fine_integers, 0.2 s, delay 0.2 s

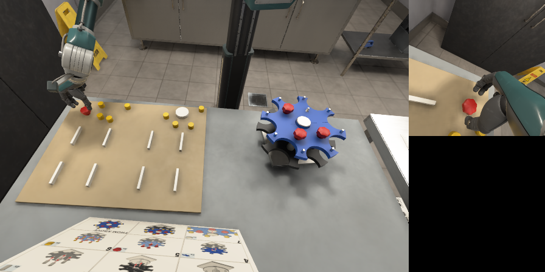R 205 -696 55, 5 7 -100, -48 -87 -9, 52, tips 15 13 124, 24 80 125, 7 81 125, -10 40 66, -22 39 60. Base. Camera 808 -357 611, -58 13 -81, 17 98 4
20455,-69577,5517,-29589,7672,-423,5226,1484,1327,12443,2354,8035,12507,658,8072,12548,-970,4013,6567,-2156,3886,5950,0,0,0

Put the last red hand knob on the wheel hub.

20555,-69468,5136,-29586,7673,-424,4936,1493,1588,12443,2354,7735,12507,659,7772,12548,-972,4022,6508,-2139,3886,5962,-14,-16,0
